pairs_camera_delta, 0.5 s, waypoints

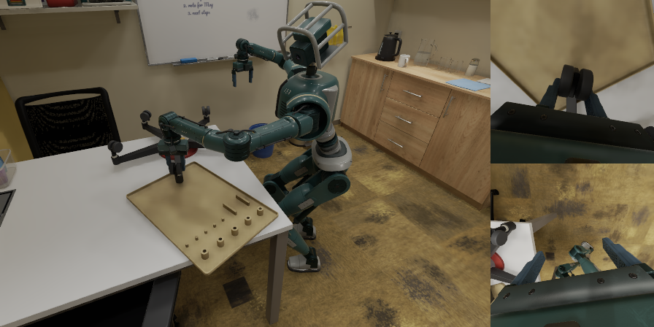R -15 -479 1607, 0 83 56, 77 -35 53, 110. L -283 17 1124, 0 84 55, -100 1 0, 43. Base. Camera 733, -1 -83 -56

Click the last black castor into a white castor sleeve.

R: position x=-2 y=+0 z=+0 rotation rx=+0.0 ry=+0.1 rz=-0.1 | L: position x=-1 y=-5 z=-2 rotation rx=-0.2 ry=+0.2 rz=-0.2 grip=-10 | base forward=+0 left=+0 turn_left=+0.0
